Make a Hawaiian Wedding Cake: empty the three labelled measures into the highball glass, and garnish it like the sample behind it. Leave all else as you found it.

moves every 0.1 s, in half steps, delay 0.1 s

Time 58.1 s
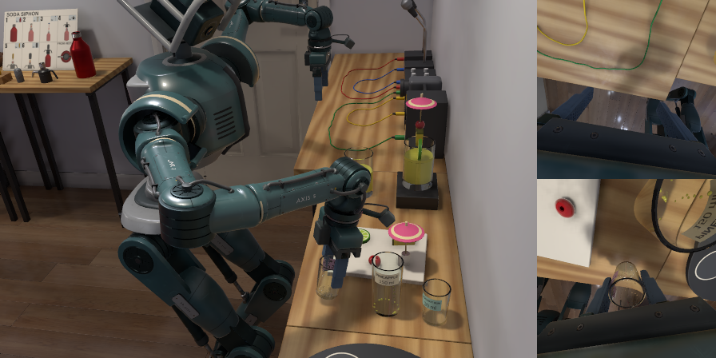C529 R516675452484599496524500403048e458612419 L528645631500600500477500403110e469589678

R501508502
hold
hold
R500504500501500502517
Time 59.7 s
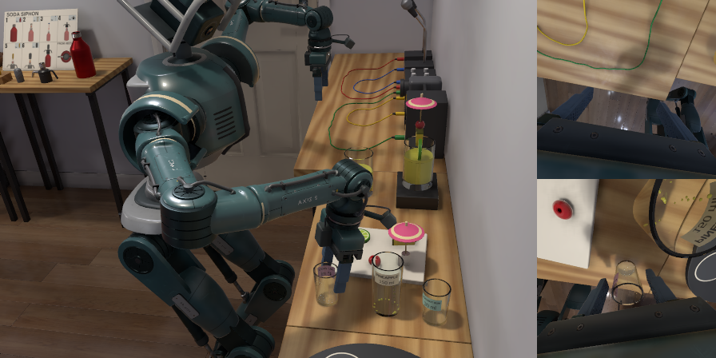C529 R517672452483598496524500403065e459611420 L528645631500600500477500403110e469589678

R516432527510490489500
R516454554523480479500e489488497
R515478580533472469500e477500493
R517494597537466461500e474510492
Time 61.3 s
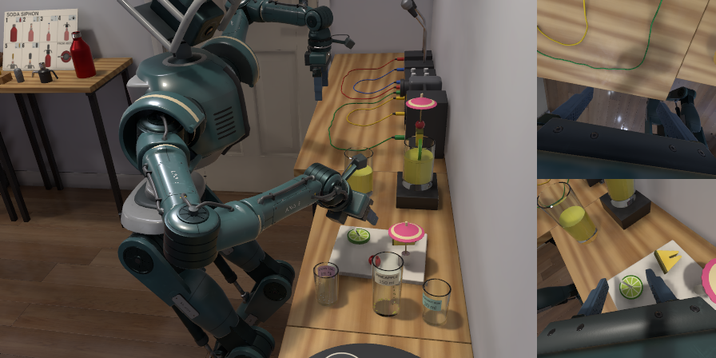C529 R537670500542573553579500438065e458621420 L528645631500600500477500403110e469590678

hold
hold
hold
R502514499
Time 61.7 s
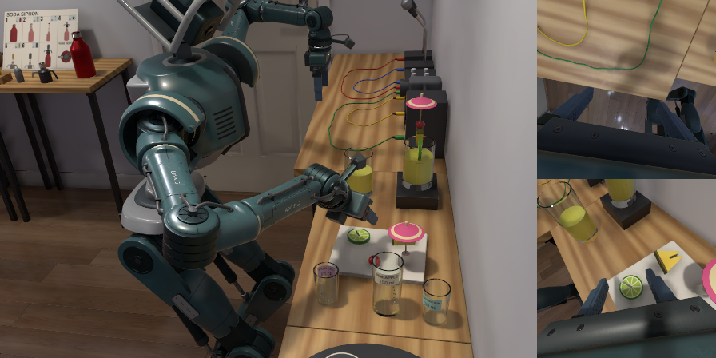C529 R537670500542573554579500438065e458621420 L528645631500600500477500403110e469590678

R503528498501498502500
R502540499e507508503
R500544500
R500538500
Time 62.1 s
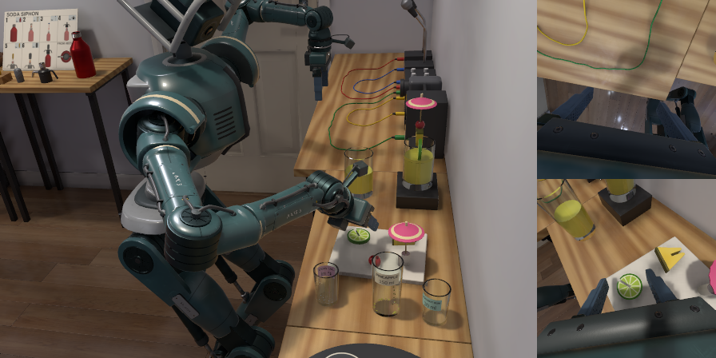C529 R537676500541573554579501439065e459623420 L528645631500600500477500403110e469590678

R500528500
R500516500
R500508500
hold
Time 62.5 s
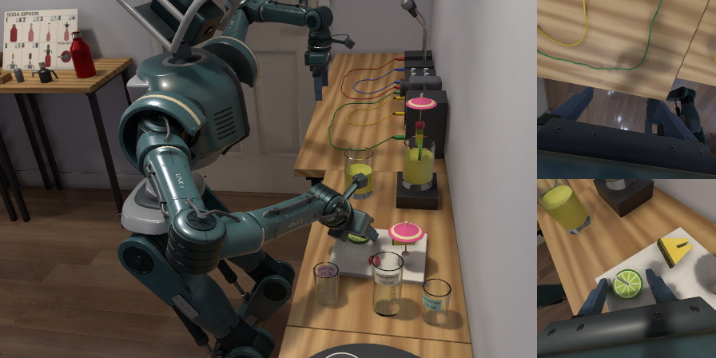C529 R537681500541573554579500439065e459625421 L528645631500600500477500403110e469590678

hold
hold
hold
hold
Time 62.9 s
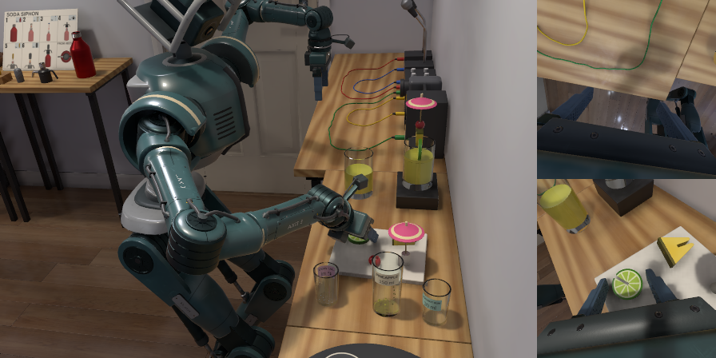C529 R537682500541573554579501439065e459625421 L528645631500600500477500403110e469590678

R500498500500500500496
hold
R500500500500500500496
hold
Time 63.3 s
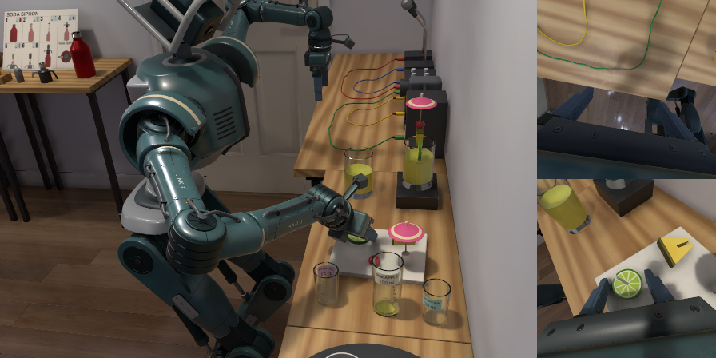C529 R537681500541573554579501439058e459625421 L528645631500600500477500403110e469590678

R500500500500500500496
R500500500
R500500500500500500496
hold
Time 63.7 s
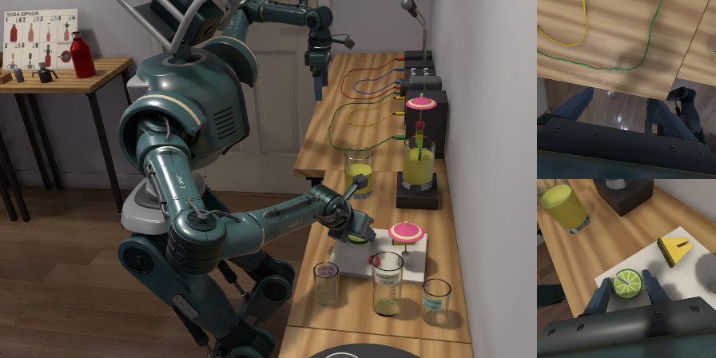C529 R537681500541573554579501439053e459625421 L528645631500600500477500403110e469590678

R500500500500500500496
hold
R500500500500500500496
hold
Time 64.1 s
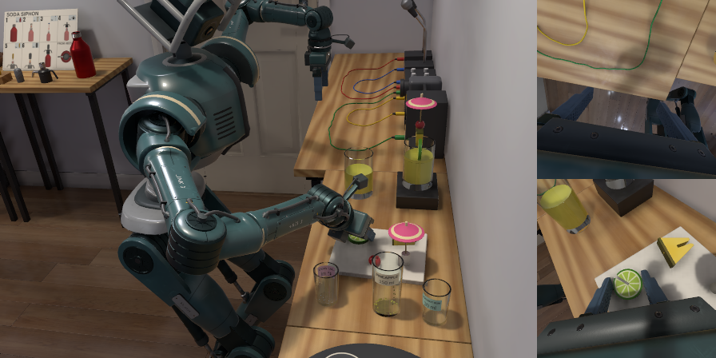C529 R537681500541573554579500439050e459625421 L528645631500600500477500403110e469590678

R500500500500500500496
hold
hold
R500478500500500500506
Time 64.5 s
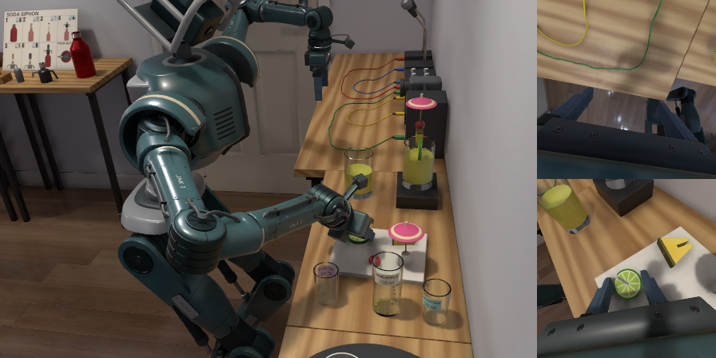C529 R537681500541573554579501439048e459625421 L528645631500600500477500403110e469590678

R501456502501498497500
R507448515496486489500
R513456529492474479500
R515460545488460468500
